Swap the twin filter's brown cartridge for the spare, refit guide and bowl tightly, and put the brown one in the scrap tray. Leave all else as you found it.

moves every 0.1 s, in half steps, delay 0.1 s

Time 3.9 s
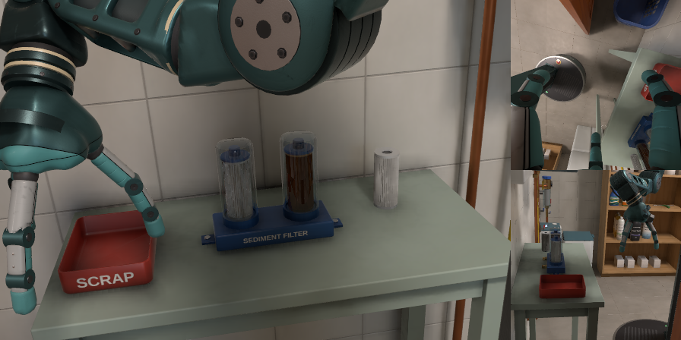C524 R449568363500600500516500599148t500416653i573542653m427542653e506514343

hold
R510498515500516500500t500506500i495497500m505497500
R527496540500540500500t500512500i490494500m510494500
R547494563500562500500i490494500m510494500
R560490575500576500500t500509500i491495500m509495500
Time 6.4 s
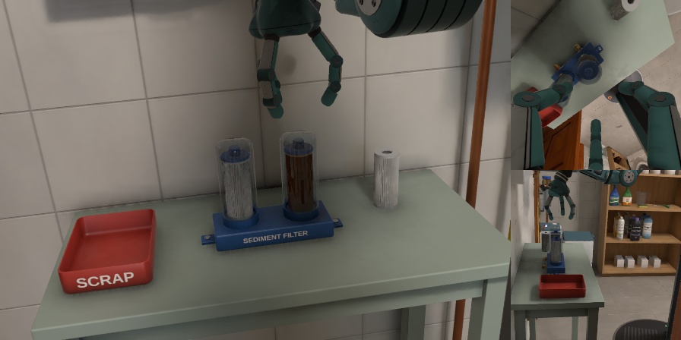C524 R510557438506599490548488413080t500451652i542524652m458524652e532511367

R500500500
R500506500
R499520498e500518500
R499534498e500534500
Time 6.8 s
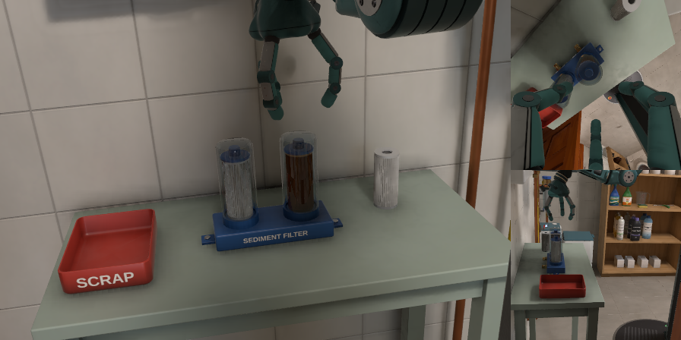C524 R510558438506599490548488413080t500451652i542524652m458524652e532511367

R500540500e500542500
R501536502e499540503
R501526502e499530503
hold
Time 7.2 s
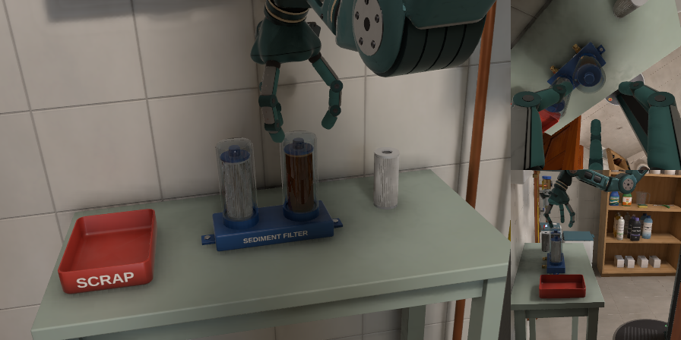C524 R510566438506599490548488413080t500451652i542524652m458524652e532520367

hold
hold
hold
hold
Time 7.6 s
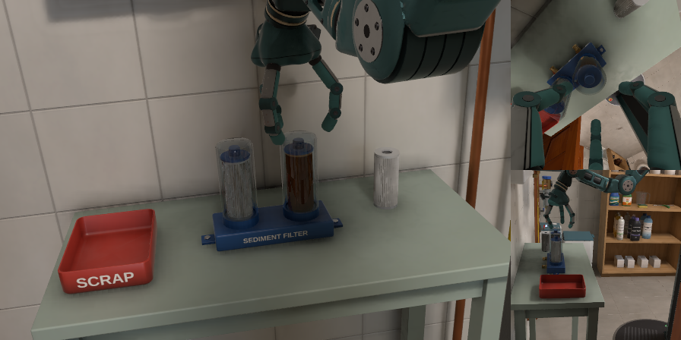C524 R510567438506599490548488413080t500451652i542524652m458524652e532521367

R502494511497502499500
R504486521493506497500
R504492528493506497500
R503508527493506497500
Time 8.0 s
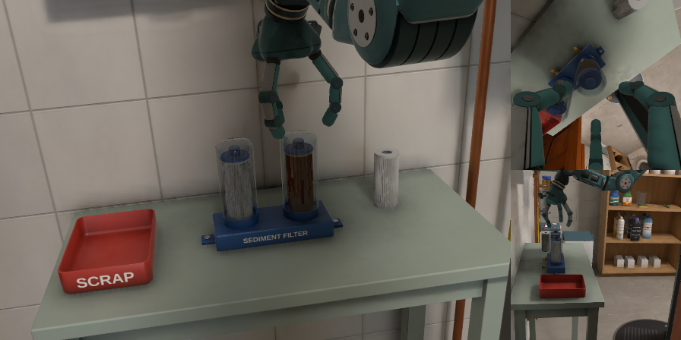C524 R510565441507599486545485412080t500451652i542524652m458524652e532518370

R503528519492506496500
R504540514491506494500
R502542506492504496500
R499534503496502498500
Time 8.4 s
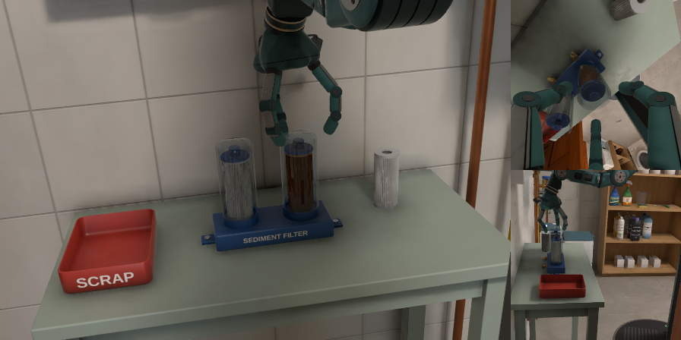C524 R511571445509597479541477412080t500451652i542524652m458524652e530511377

R500520500
R500506500500500500500
hold
hold
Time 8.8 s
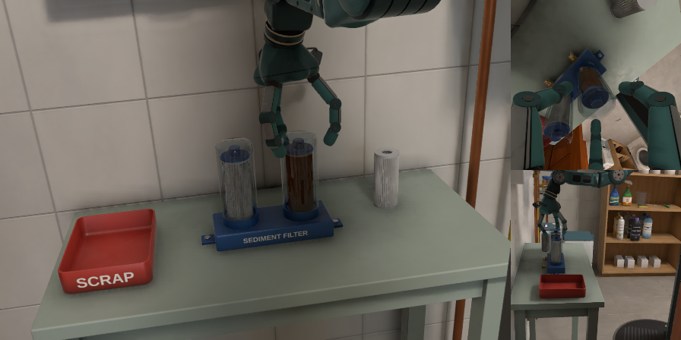C524 R511575445510597478540476412080t500451652i542524652m458524652e530509379

Rt500503500i498499500m502499500
Rt500508500i493496500m507496500
Rt500512500i490494500m510494500
Rt500512500i490494500m510494500
Rt500512500i489494500m511494500
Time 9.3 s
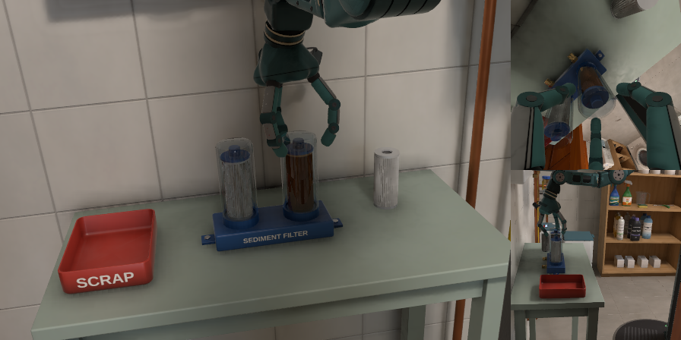C524 R511575445510597478540476412068t500458652i537521653m463521653e530509379

Rt500504499i494496498m506497498
Rt500518493i477487490m522487490
Rt500532485i461478476m537479477
Rt500538480i456474469m543475470
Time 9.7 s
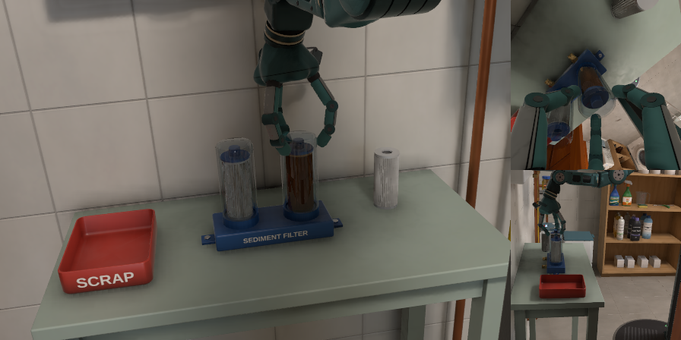C524 R511575445510597478540476412056t500464653i532518653m469518653e530509379

hold
Rt500536482
hold
Rt500535482
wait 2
R499496498
R499494498
hold
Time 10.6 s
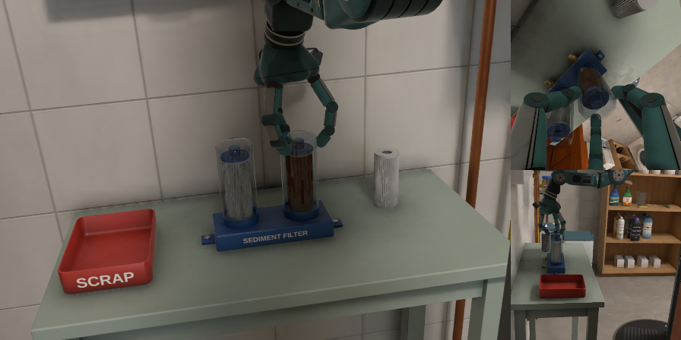C524 R511575445510597478540476412052t500466651i531518652m471517651e530509378

hold
R499494498500468500500
R498494497499434498500
R498494497499410498500
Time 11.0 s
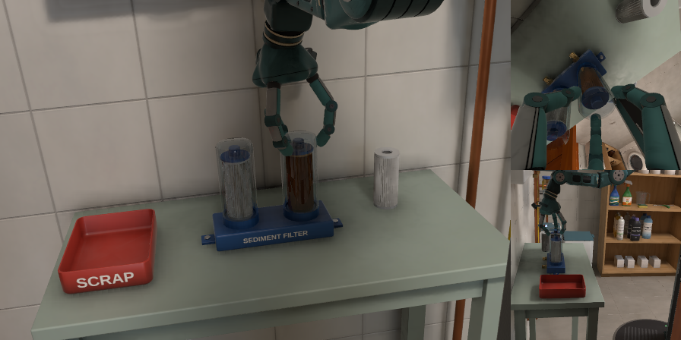C524 R511575445513597480554476419052t500466651i530518652m471517651e530510378

R498494497498396501500
R499494496498388501500
R499494496500388500500
R501494497500390500500
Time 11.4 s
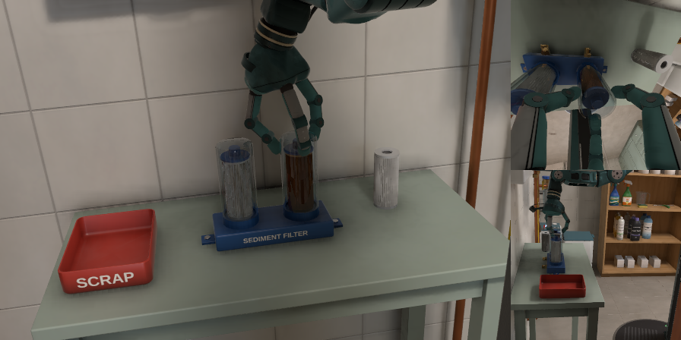C524 R511575445523597493592476470052t500466651i530518652m471517651e530508380

R501494497500392500500
R501494497500390500500
R502494499501390497500
R502494499501390497500
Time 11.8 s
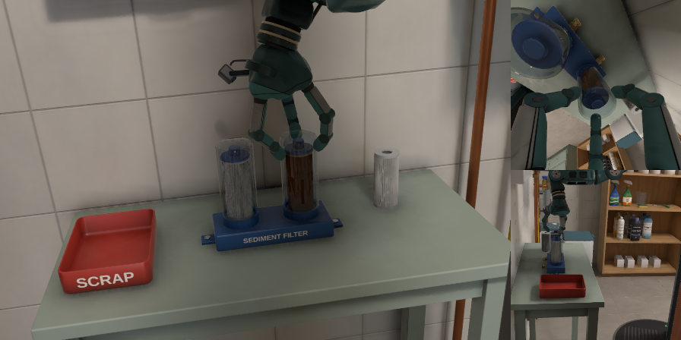C524 R511575444520597512584476548052t500466651i530518652m471517651e530504383

R502494499500390500500
R503494501500390500500
R501494502502390499500
R501494502502390499500
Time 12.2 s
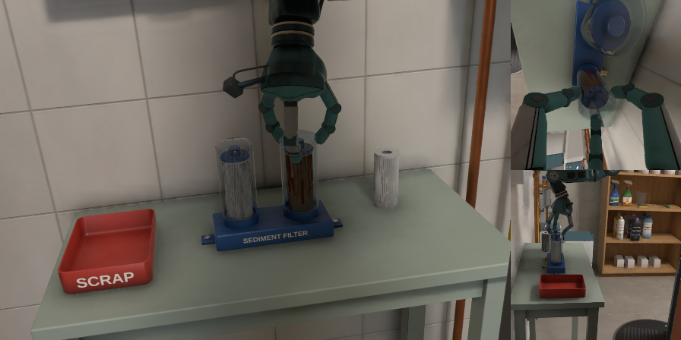C524 R512575444502597523512477596052t500466651i530518652m471517651e529500385

R501494502502390499500
R499494503502390499500
R499494503502390499500
R499494503503390501500
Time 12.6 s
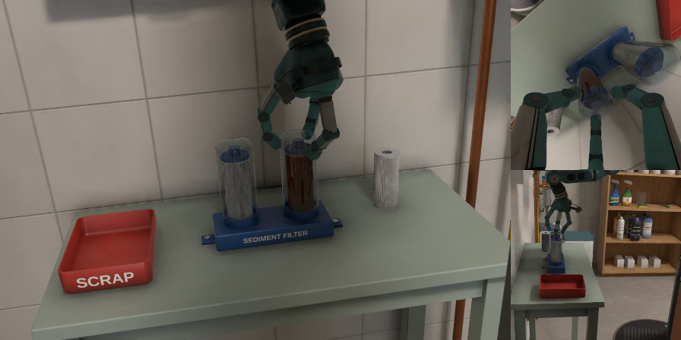C524 R512575445484597517437476574052t500466651i530517652m471517651e527499386

R499494503503390501500
R498494501503388501500
R497494502503388501500
R497494502503390501500
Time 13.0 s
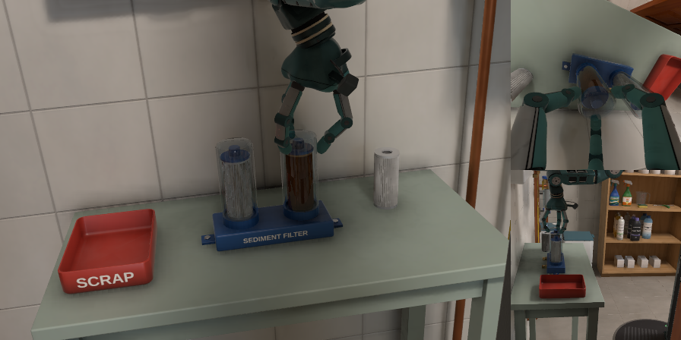C524 R512575445476597500403476504052t500466651i530517652m471517651e527502383

R498494501503390501500
R497494499503388501500
R497494499501390502500
R497494499501390502500
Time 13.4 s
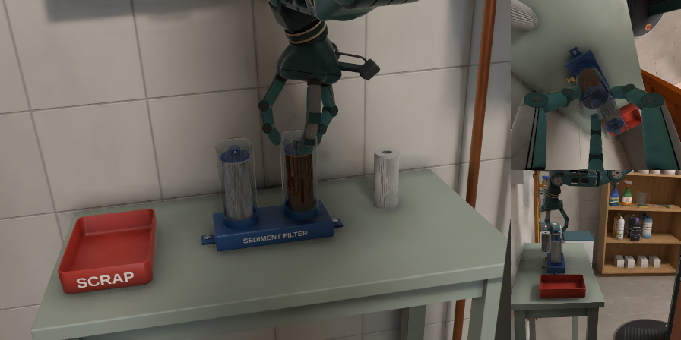C524 R512575445482597484425476438052t500466651i530517652m471517651e528507380

R497494499501392502500
R499494498501404502500
R499494498501422502500
R499494498501454502500
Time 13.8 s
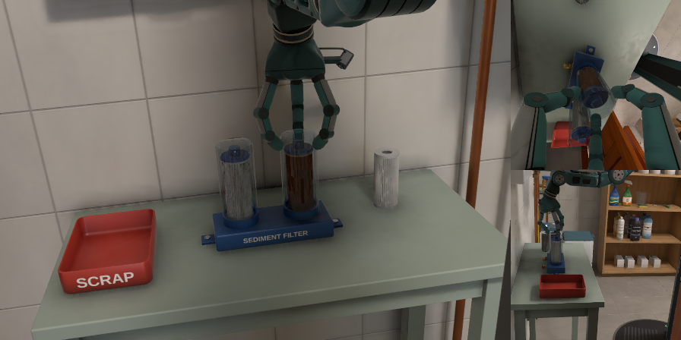C524 R511575445500597476497476403052t500466651i530517652m471517651e529509379

R502494499500484500500
hold
R502494499500500500500
hold
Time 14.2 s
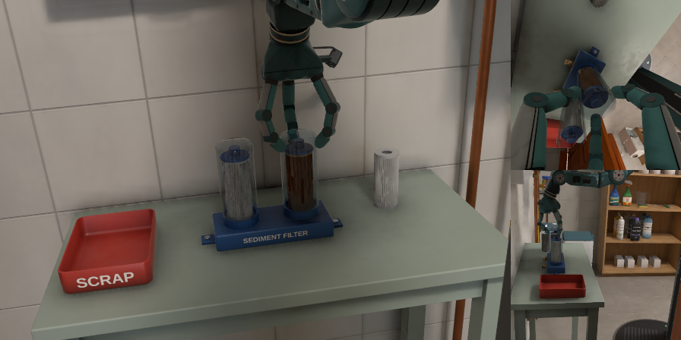C524 R511575445503597476511476404052t500466651i530517652m471517651e529509378

hold
R502496499t500527489i465479480m534481481
Rt500510497i487492496m513493496
R502498499t500499500i500500501m500500501
R502500499498504501500t500499500i501501500m499500500
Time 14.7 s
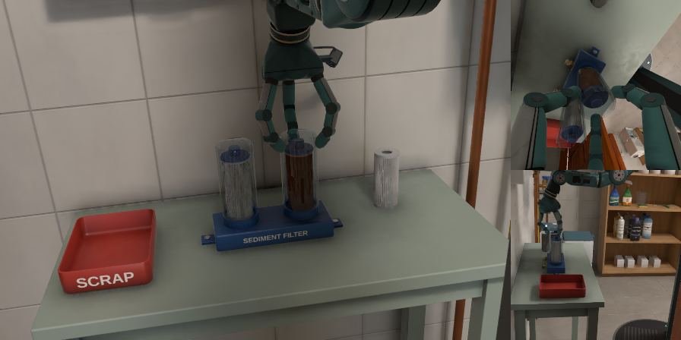C524 R511575445503597476511476403053t500465651i531518652m470517652e529509378

R503500498498532501500t500499500i501501500m499501500
R504502499500564500500t500499499i501501499m499501499
R503502498499588498500t500498499i502501499m498501499
R503500498499602498500t500498500i502501500
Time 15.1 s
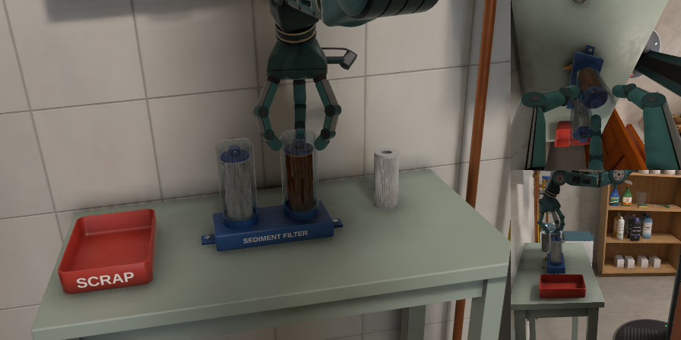C524 R512575445494597476479476405058t500462651i533519652m468519652e529509379

R503500498500608500500t500498500
R501500497500610500500i502501500m498501500
R501500497500610500500t500499501
R501500497500610500500i501501500m499501501
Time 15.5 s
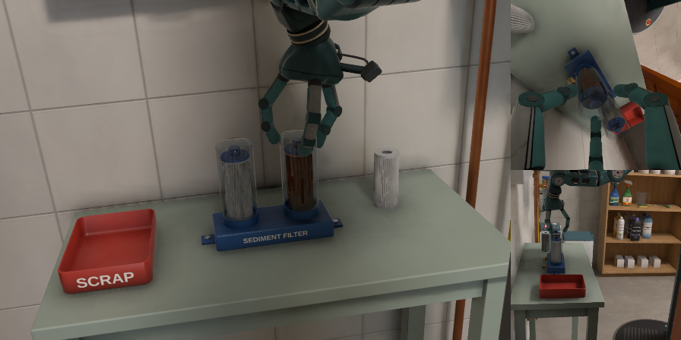C524 R512575445479597487417475451063t500460651i535520652m466520652e528507380

R501500497499610498500t500499501
R499498498499608498500
R498498497500608500500m499500500
R498500497500610500500
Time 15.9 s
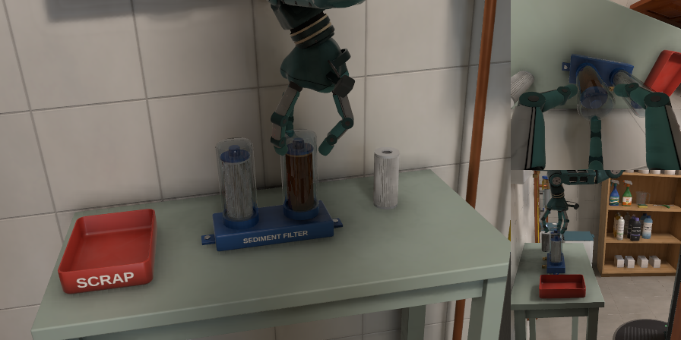C524 R512575445477597507407476528065t500459652i535520652m465520652e527502383

R499500498500610500500
R499498498500610500500
R499500498500610500500
R499500498500610500500
